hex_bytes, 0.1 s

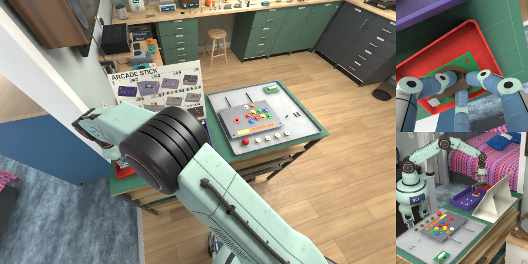R -314 613 272, 0 100 0, -64 0 -77, 15, tips 0 -17 146, 13 7 145, -13 7 146. Base. Camera 673, 0 83 56, 100 0 0

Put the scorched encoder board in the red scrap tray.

7F97F784780D7F17E4FFF800800800800800800800800800800800800
